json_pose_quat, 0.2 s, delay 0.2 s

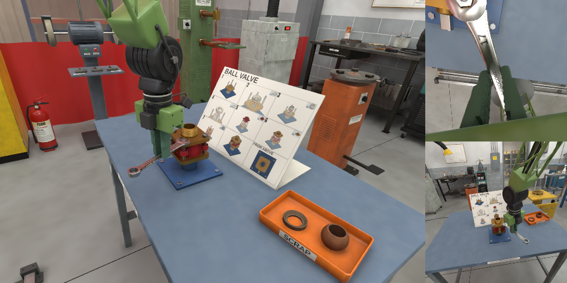R 688 -16 128, 0 -2 -100, -4 -100 2, 17. Base. Camera 291 -389 466, 76 44 -48, 52 -85 5
{"arm": {"position": [0.688, -0.016, 0.128], "rotation": [0.009, 1.000, -0.022, 0.000], "gripper": 0.017}, "base": [0.000, 0.000, 0.000]}

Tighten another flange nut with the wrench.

{"arm": {"position": [0.694, 0.016, 0.129], "rotation": [0.000, 0.983, -0.183, 0.000], "gripper": 0.000}}
